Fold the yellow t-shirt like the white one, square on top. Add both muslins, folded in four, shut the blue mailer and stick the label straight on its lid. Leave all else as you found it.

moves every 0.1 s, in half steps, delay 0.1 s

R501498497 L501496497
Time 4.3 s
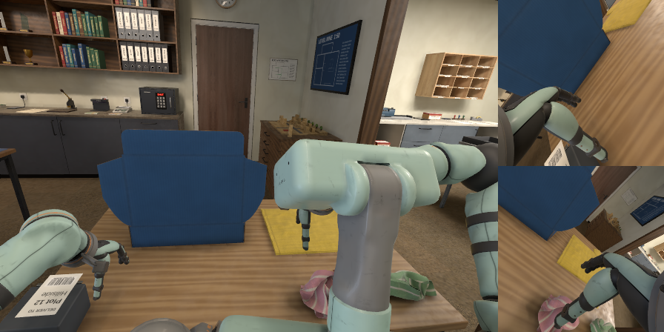C520 R535584370500600501508499600081t513490603i518589604m503590605e608532348 L427608354500600500491500400081t513510603i518411604m503410605e406583263

R501490496 L501490497
R503476495502500499500e499474485 L501478496502500499500e499472496
R502462493e499452477 L503462495e496448493
R501450491503500501500e498442473 L501450491e491436497
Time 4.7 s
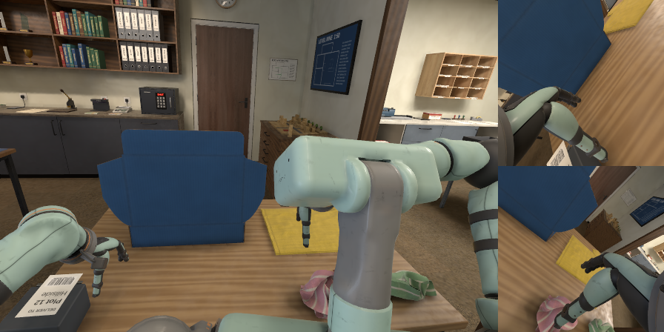C520 R535581370501600501508499600081t513490603i518589604m503590605e608529347 L426605355500600500492500400081t513510603i518411604m503410605e406581262

R502444493e500444475 L502444493e490436501
R502450499e499452479 L501450497e489444504
R503460501e497458486 L503458501e489452504
R503462501e497456486 L503460501e491454503
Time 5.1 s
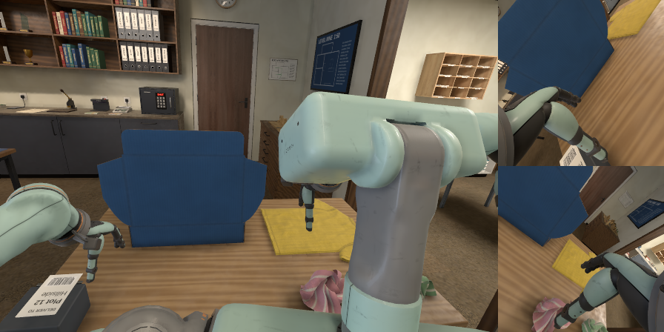C520 R535570369501600502508498600081t513490603i518589604m503590605e607517340 L426594353500600501492501400081t513510603i518411604m503410605e404567261

R502460499e497456484 L502460499503500501500e490454501
R503460497e497456486 L503458497e491456503
R503460497e496456487 L501456497500500500500e489454506
R502460499e496456487 L502458499e490454508
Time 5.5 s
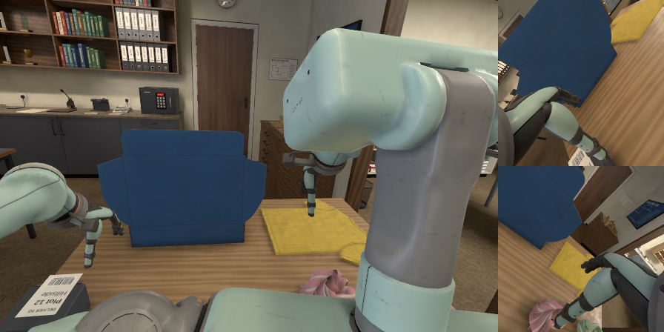C520 R535561369501600502508498600081t513490603i518589604m503590605e607507337 L427585354500600501491501400081t513510603i518411604m503410605e402558261

R501462502e496458487 L503462501e490458508
R503468503498500501500e495462491 L503466501498500501500e492462507
R503480501e496468495 L502478499e492470507
R503494501 L502492499e496490506
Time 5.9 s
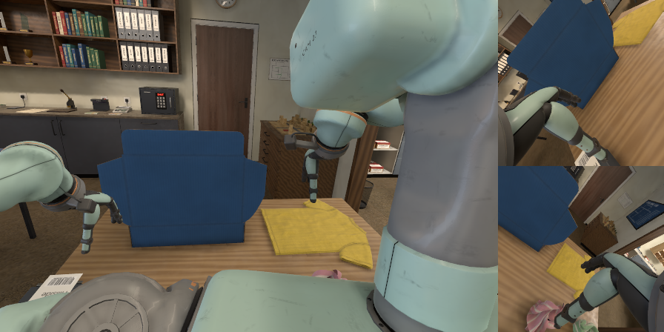C520 R535554370501600501508499600081t513490603i518589604m503590605e606497334 L427578354500600500491500400081t513510603i518411604m503410605e400548263

hold
hold
hold
hold
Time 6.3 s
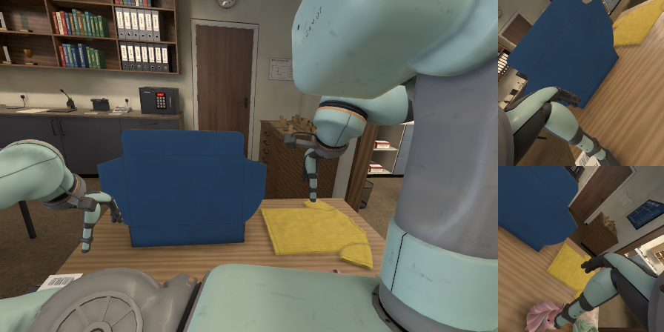C520 R535555370501600501508499600081t513490603i518589604m503590605e606496334 L427578355500600500491500400081t513510603i518411604m503410605e400547263

B500501500
B499505501
B497512503
B495520505
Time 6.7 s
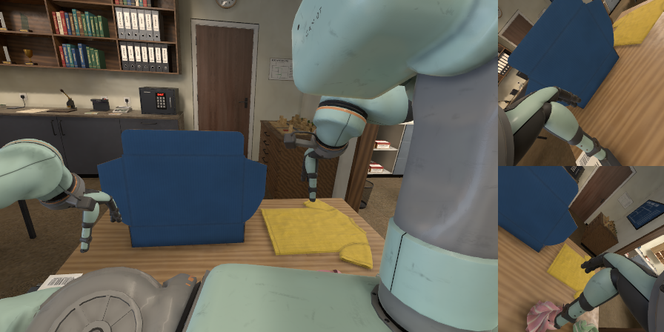C520 R534554370500600501508499600081t513490603i518589604m503590605e605496334 L426578354500600500492500400081t513510603i518411604m503410605e399547263

B493527506
B491534508
B489541510
B487547511
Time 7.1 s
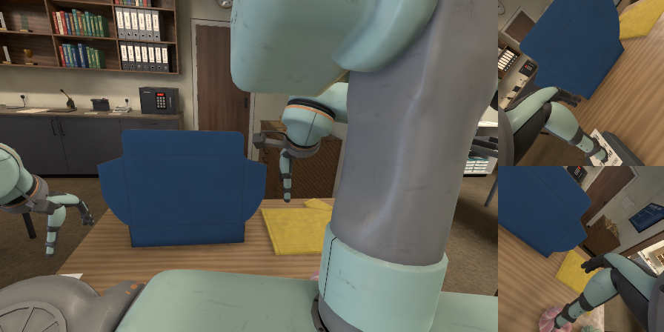C520 R518554368500600501506499600081t513490603i518589604m503590605e592496333 L410578350500600500494500400081t513510603i518411604m503410605e388547258

B486552512
R499496496 B485556513
B484560514
B483564515
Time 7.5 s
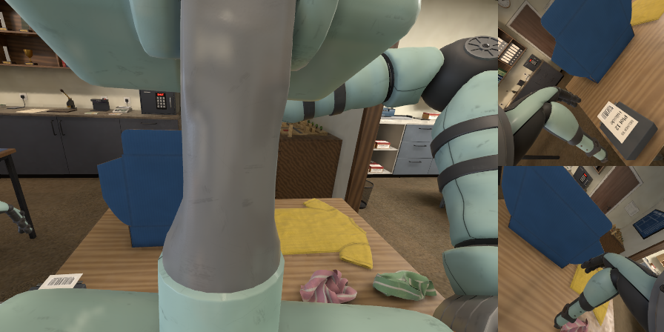C520 R490554363500600501502499600081t513490603i518589604m503590605e567496331 L383578340500600500498500400081t513510603i518411604m503410605e365547249

B482566515
B482567516
B482568516
B482568516
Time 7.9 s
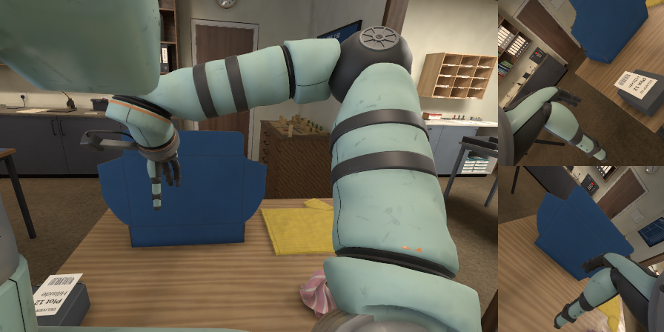C520 R456554355500600501497499600081t513490603i518589604m503590605e535495327 L350578327500600500502500400081t513510603i518411604m503410605e337547235

B482567516
B482565515
B483562514
B484559514
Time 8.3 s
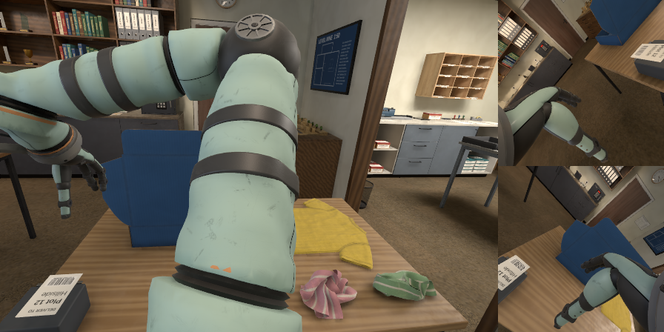C520 R422554346501600501493499600081t513490603i518589604m503590605e502496322 L317578313500600500507500400081t513510603i518411604m503410605e309547220

B485554513
B487549511
B489543510
B490537509
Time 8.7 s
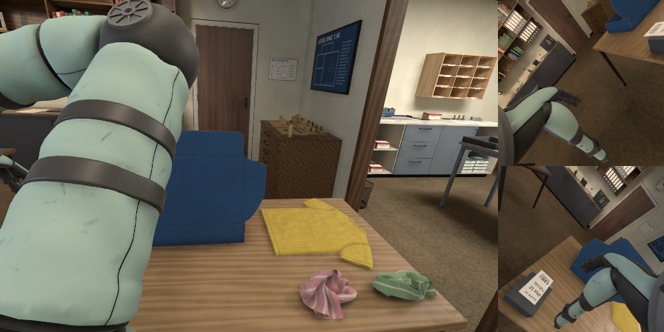C520 R396554337500600501489499599081t513490603i518589604m503590605e476496316 L292578300500600500511500401081t513510603i518411604m503410605e286547207

B492531507
B494524505
B496516504
B498508502
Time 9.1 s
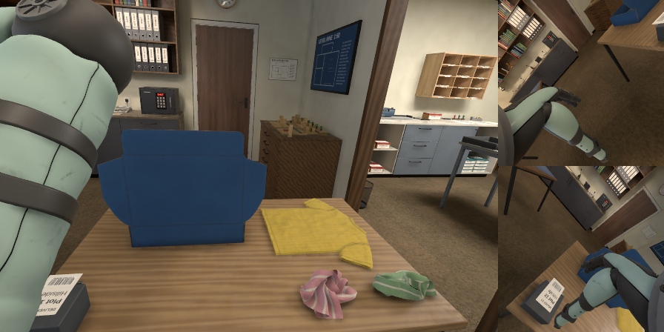C520 R381554332501600501487499599081t513490603i518589604m503590605e461496312 L279578293500600500513500401081t513510603i518411604m503410605e273547199

hold
hold
hold
hold
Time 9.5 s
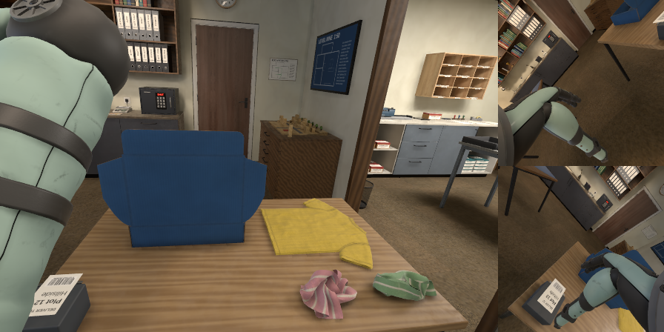C520 R381554332500600501487499599081t513490603i518589604m503590605e458496311 L279578293500600500513500401081t513510603i518411604m503410605e271547198

hold
hold
hold
hold
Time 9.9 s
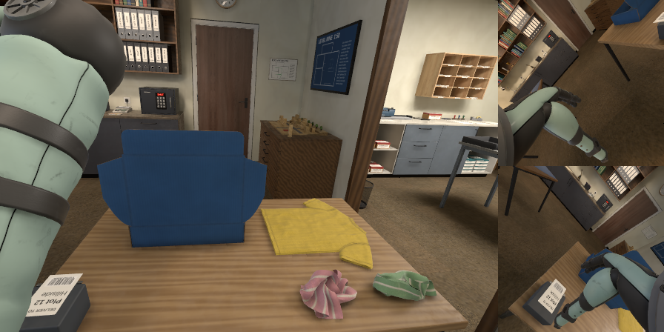C520 R380554331500600501487499599081t513490603i518589604m503590605e458495311 L278578293500600500513500401081t513510603i518411604m503410605e272547198

hold
B500502498
B500506495
B500511492
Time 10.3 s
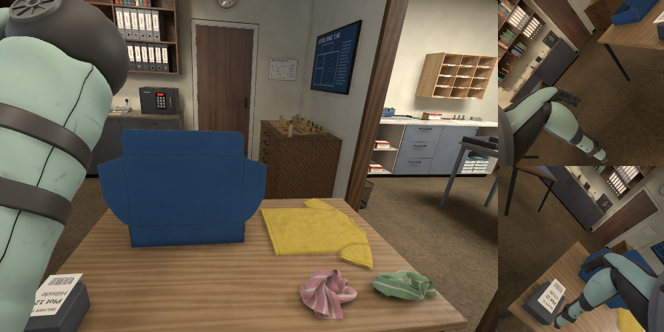C520 R381554332500600501487499599081t513490603i518589604m503590605e458496311 L278578293500600500513500401081t513510603i518411604m503410605e271547198

B501515488
B501519485
B501524481
B501528478
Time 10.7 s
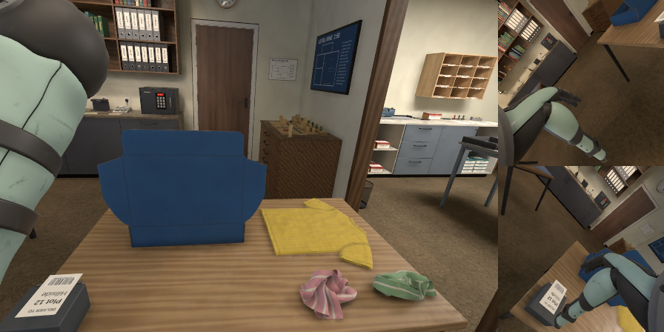C520 R377554332500600501491499600081t513490603i518589604m503590605e454496309 L273578297500600500509500400081t513510603i518411604m503410605e264547202

B501532475
B501535472
B502539469
B502543466
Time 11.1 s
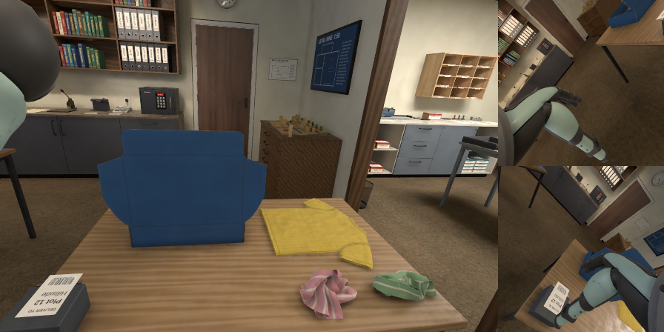C520 R371554332500600501499499600081t513490603i518589604m503590605e446496303 L264578306500600500501500400081t513510603i518411604m503410605e248547211

B502547463
B503550460
B503553458
B503556455
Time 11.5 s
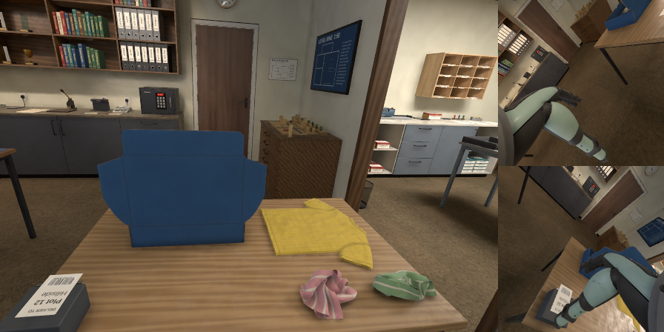C520 R362554333500600501511499599081t513490603i518589604m503590605e434496296 L253578320500600500489500401081t513510603i518411604m503410605e227547227

B504559453
B504561451
B504563449
B504566448
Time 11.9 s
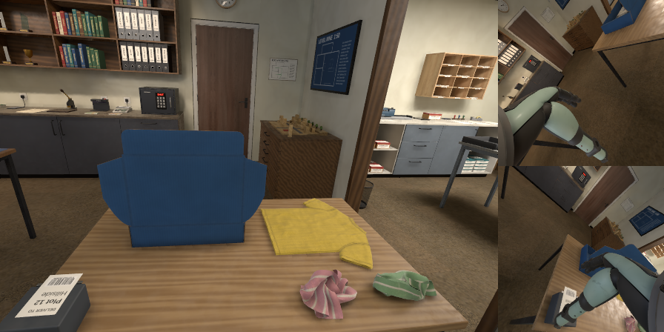C520 R351554336501600501525499597081t513490603i518589604m503590605e417496289 L241578339500600500475500403081t513510603i518411604m503410605e202547251

B505568446
B505570444
B505571444
B505572443
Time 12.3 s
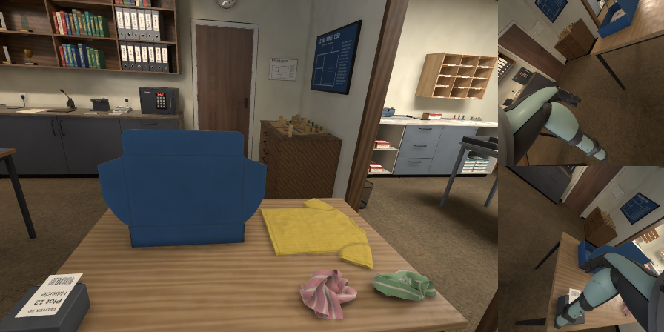C520 R338554342501600501541499591081t513490603i518589604m503590605e396496285 L231578363500600500459500409081t513510603i518411604m503410605e178547282

B505572442
B505573441
B505574441
B506574441
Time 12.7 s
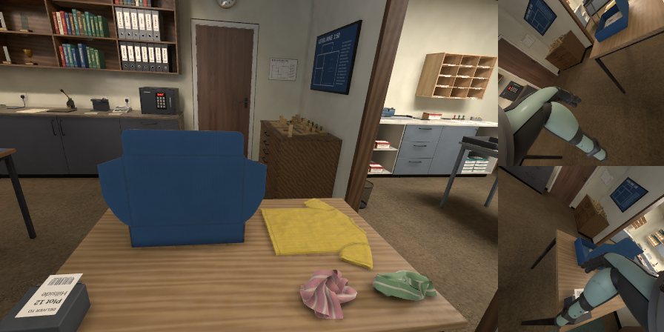C520 R327554350501600501557499582081t513490603i518589604m503590605e374496283 L225578390500600500443500418081t513510603i518411604m503410605e158547320

B506574441
B505574442
B505573442
B505572442
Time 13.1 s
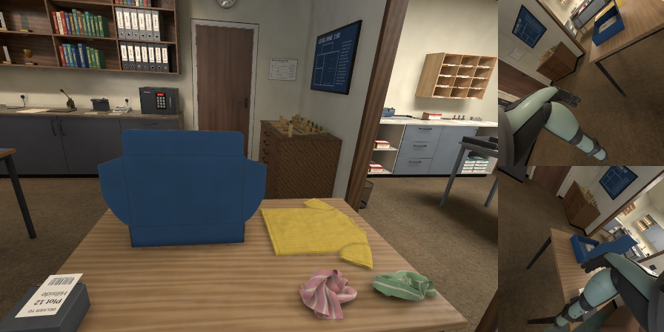C520 R317554361501600500571499571081t513490603i518589604m503590605e350496286 L223578418500600500429500429081t513510603i518411604m503410605e145547361

B505571443
B505569445
B505567446
B504566448
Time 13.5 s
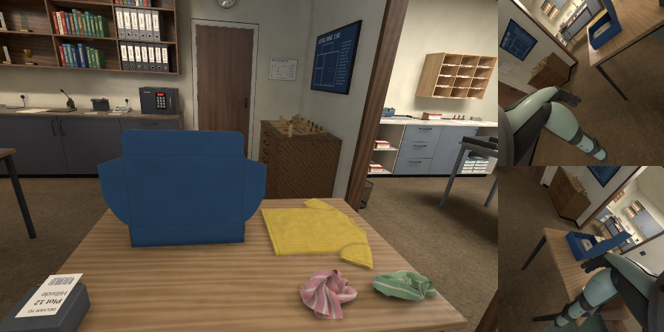C520 R309554372501600500582499558081t513490603i518589604m503590605e329496293 L227578445500600500418500443081t513510603i518411604m503410605e140547402

B504564449
B504561451
B504559453
B503556456
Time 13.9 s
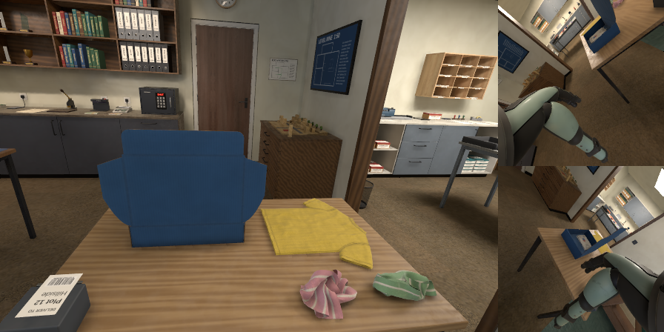C520 R304554383501600500590499544081t513490603i518589604m503590605e311496302 L234578468500600500410500456081t513510603i518411604m503410605e142547439

B503553458
B503550460
B502547462
B502543466
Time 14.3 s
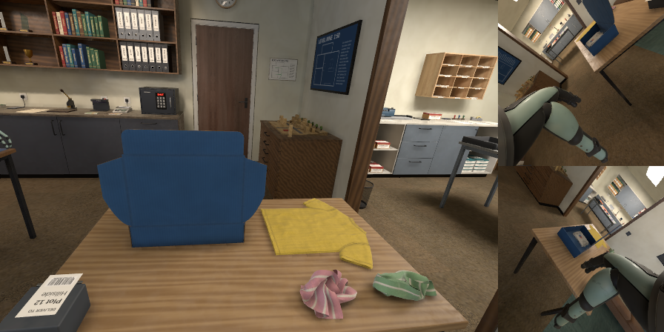C520 R301554393501600500595499532081t513490603i518589604m503590605e298496311 L243578486500600500405500468081t513510603i518411604m503410605e148547470

B502539469
B502536472
B501532474
B501528477
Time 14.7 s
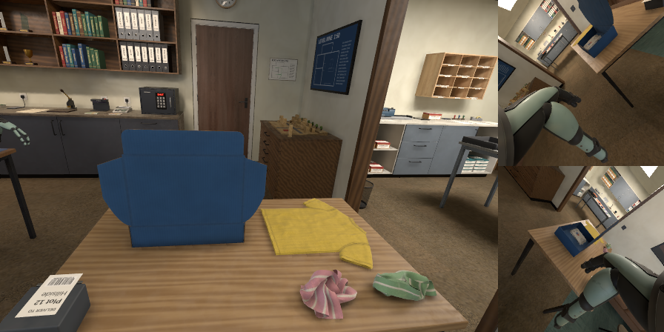C520 R300554400501600500597499523081t513490603i518589604m503590605e288496320 L251578498500600500403500477081t513510603i518411604m503410605e155547493

B501524481
B501519485
B500515488
B500511491
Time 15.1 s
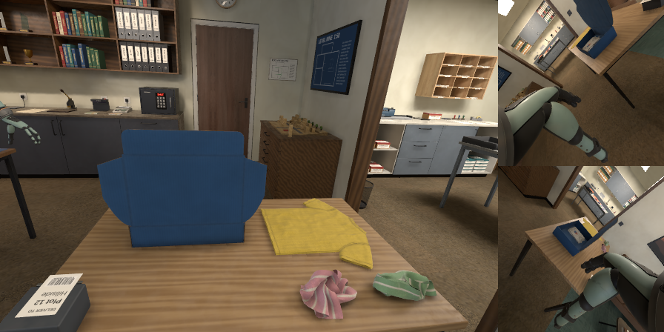C520 R299554405501600500598499518081t513490603i518589604m503590605e283496325 L256578505500600500402500482081t513510603i518411604m503410605e160547506

B500506495
B500503498
B500503498
B500506495
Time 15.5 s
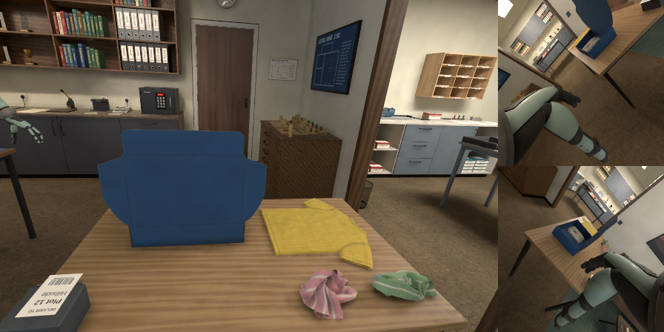C520 R299554405501600500599499517081t513490603i518589604m503590605e281496327 L257578506500600500401500484081t513510603i518411604m503410605e162547510

B500510491
B500515487
B501520484
B501524481
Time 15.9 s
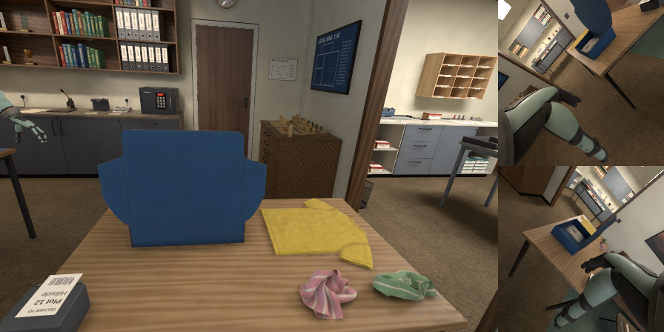C520 R299554407501600500599499514081t513490603i518589604m503590605e279496330 L260578509500600500401500487081t513510603i518411604m503410605e164547515

B500528477
B500532474
B501535471
B501539468
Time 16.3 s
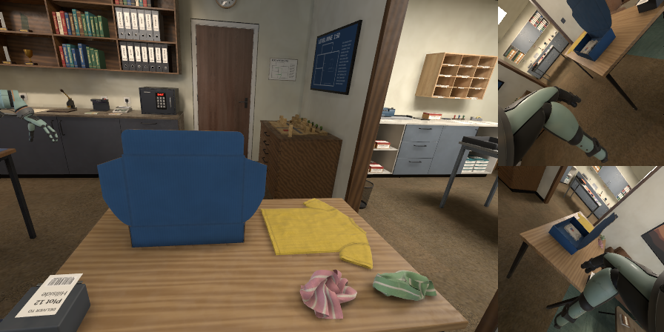C520 R298554413501600500600499506081t513490603i518589604m503590605e274496336 L267578518500600500400500494081t513510603i518411604m503410605e172547529

B501543465
B502547461
B502550459
B502553456
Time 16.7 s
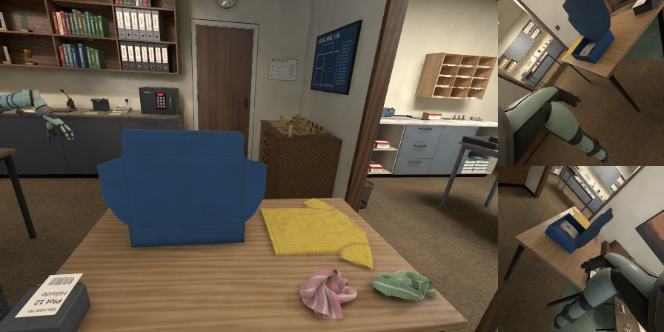C520 R299554421501600500600499495081t513490603i518589604m503590605e266496347 L280578529500600500400500505081t513510603i518411604m503410605e185547550

B502556454
B503559452
B503561450
B503563448
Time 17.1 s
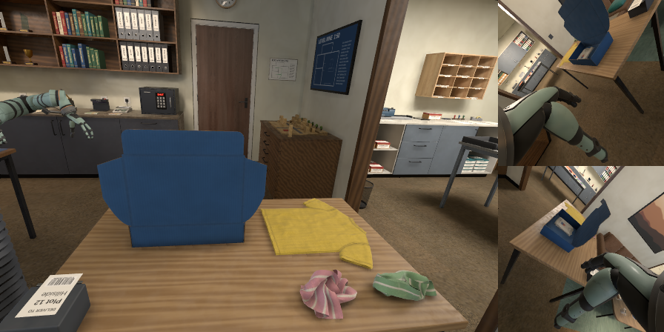C520 R301554431501600499598499481081t513490603i518589604m503590605e258496363 L297578541500600500402500519081t513510603i518411604m503410605e206547575

B503566445
B503568444
B503569443
B504570442
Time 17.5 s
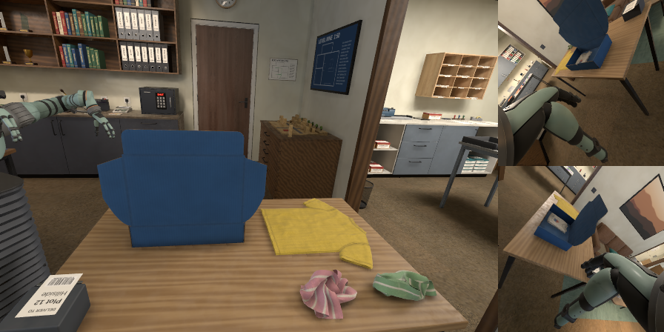C520 R305554443501600499593499465081t513490603i518589604m503590605e251496382 L320578552500600500407500536081t513510603i518411604m503410605e235547600

B504572441
B504573440
B504573439
B504573439
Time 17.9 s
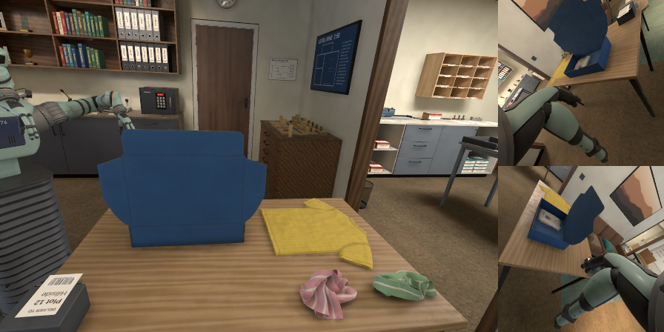C520 R311554455501600499585499448081t513490603i518589604m503590605e247496404 L346578559500600500415500552081t513510603i518411604m503410605e271547621

B504574439
B504574439
B504574440
B504574440
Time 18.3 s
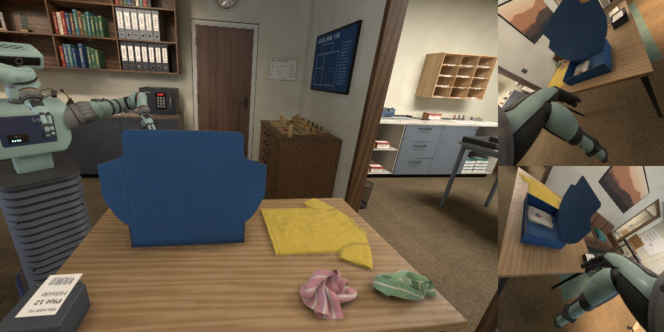C520 R320554465501600499574499433081t513490603i518589604m503590605e248496427 L373578561500600500426500567081t513510603i518411604m503410605e312547636

B504572441
B503571441
B503570442
B503568444
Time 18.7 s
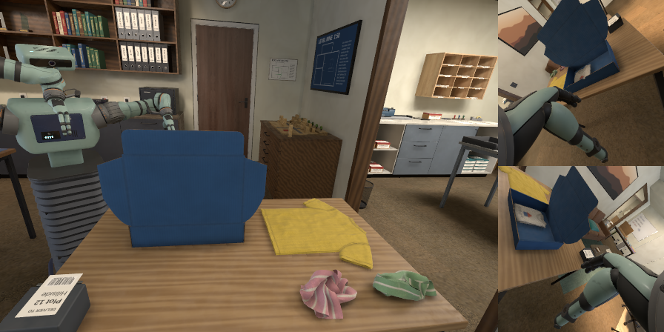C520 R331554474500600499561499421081t513490603i518589604m503590605e253496450 L400578558500600500439500580081t513510603i518411604m503410605e354547643

B504566445
B503564447
B503562449
B503560451
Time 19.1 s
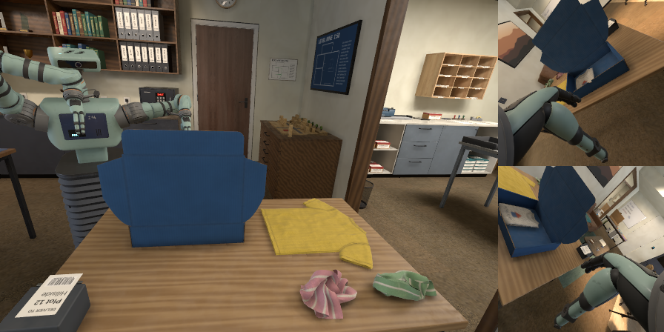C520 R341554480500600499547499412081t513490603i518589604m503590605e260496469 L424578551500600500453500589081t513510603i518411604m503410605e393547643

B503557453
B502554455
B502551458
B501548461
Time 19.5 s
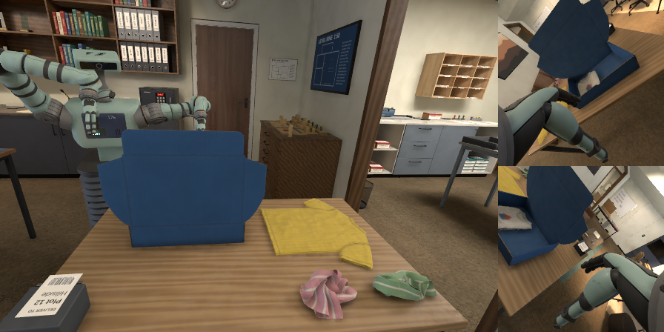C520 R351554483500600499534499406081t513490603i518589604m503590605e270496485 L443578542500600500467500594081t513510603i518411604m503410605e426547637

B501544464
B501540466
B501537469
B501534473
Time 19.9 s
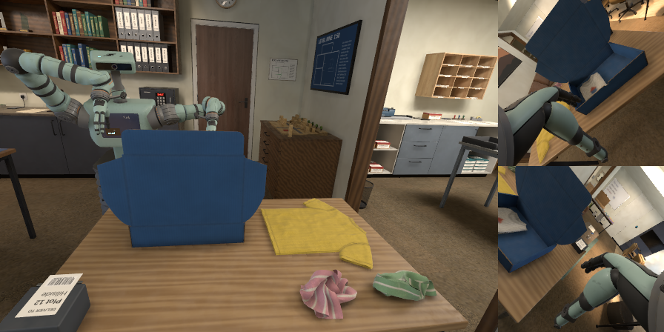C520 R359554485500600499523499403081t513490603i518589604m503590605e278496496 L457578534500600500477500597081t513510603i518411604m503410605e451547630

B501529476
B501525479
B500521483
B500517486
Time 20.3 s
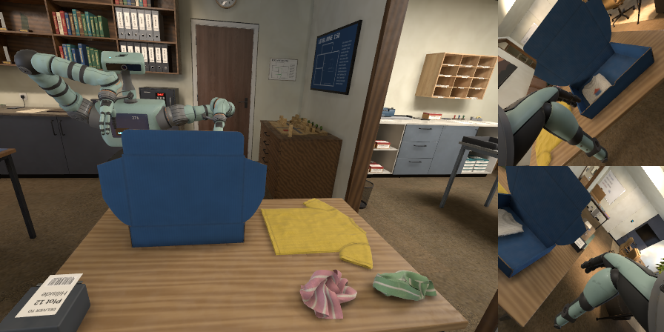C520 R364554485500600499516499401081t513490603i518589604m503590605e285496503 L465578527500600500484500599081t513510603i518411604m503410605e467547623

B500512489
B500508493
B500504497
B500505499
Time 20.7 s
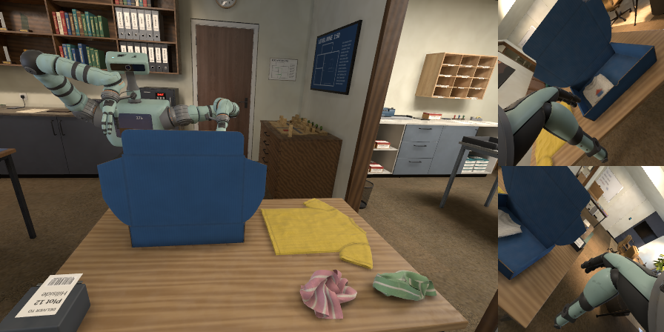C520 R366554486500600499513499401081t513490603i518589604m503590605e288496506 L468578525500600500487500599081t513510603i518411604m503410605e474547620

B501511500
B503521500
B504532500
B505541499
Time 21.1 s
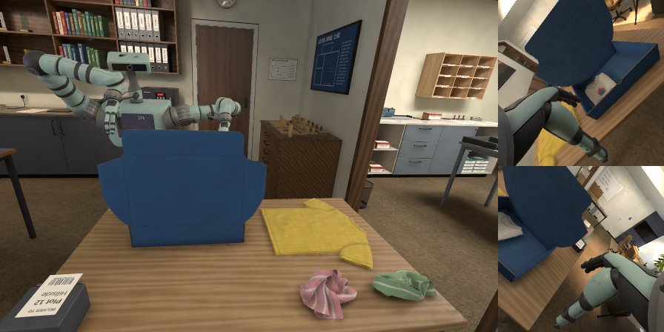C520 R370554486500600499513499401081t513490603i518589604m503590605e293496506 L473577525500600500487500599081t513510603i518411604m503410605e479547620

B506549498
B507556498
B507561499
B508564499
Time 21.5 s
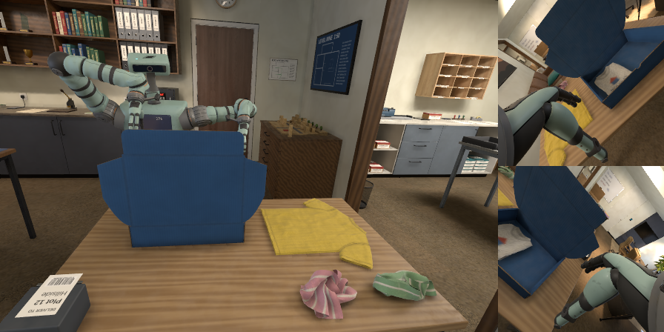C520 R394554486500600499513499401081t513490603i518589604m503590605e314496506 L497578524500600500487500599081t513510603i518411604m503410605e501547619

B508566498
B508566498
B508565498
B508562499
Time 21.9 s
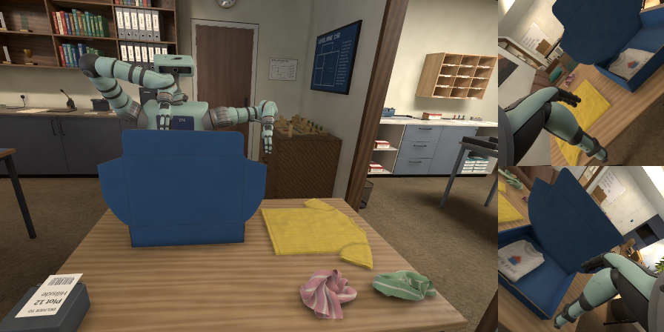C520 R424554486500600499512499401081t513490603i518589604m503590605e343496507 L526578524500600500488500599081t513510603i518411604m503410605e530547619

B507557499
B506551499
B505543499
B504534499
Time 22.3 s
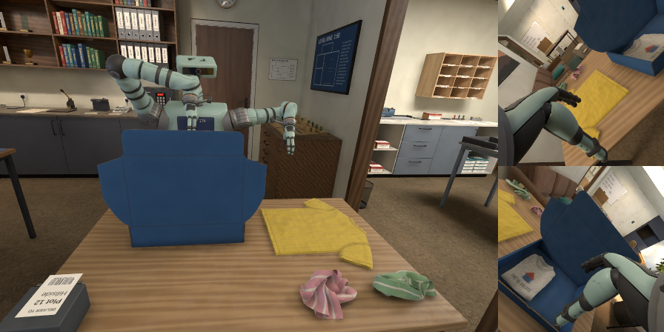C520 R448554486499600499512499401081t513490603i518589604m503590605e367496507 L551578523500600500488500599081t513510603i518411604m503410605e556547618

B503525499
B502515499
hold
hold
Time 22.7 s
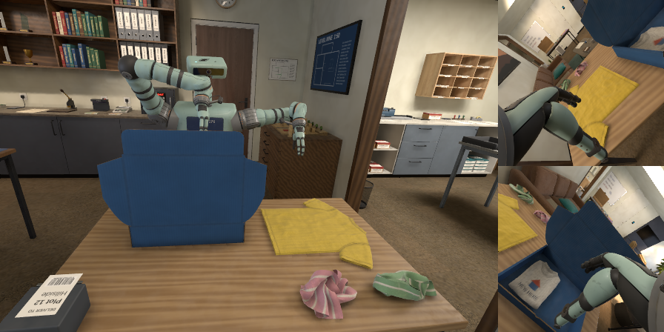C520 R457554486499600499512499401081t513490603i518589604m503590605e379496507 L560578523500600500489500599081t513510603i518411604m503410605e567547618

hold
hold
hold
hold
